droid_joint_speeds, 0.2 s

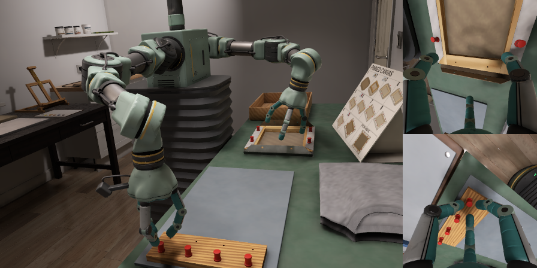R joints 41 88 -56 56 -109 91 24, 290 -759 64, 0 0 -100, -9 100 0, 26, tips 0 -21 147, 18 11 146, -18 10 146. L joints 86 -10 -95 58 -114 115 63, 452 -113 96, -31 6 -95, 81 55 -23, 130, tips 0 73 150, 63 -36 148, -63 -37 148. Torso joints 375. Base. Camera 604 -1254 441, -36 88 -29, 93 36 -8

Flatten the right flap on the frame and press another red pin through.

[0.00, 0.00, 0.00, 0.00, 0.00, 0.00, 0.00, 0.81, 0.000, 0.000, 0.000, 0.000, 0.000, 0.000, 0.000, 0.000, 0.000, 0.00, 0.00, 0.00, 0.00, 0.00, 0.00, 0.00, 0.00, 0.000, 0.000, 0.000, 0.010, -0.006, -0.002, -0.009, -0.005, -0.002, 0.000, 0.000, 0.000, 0.00]
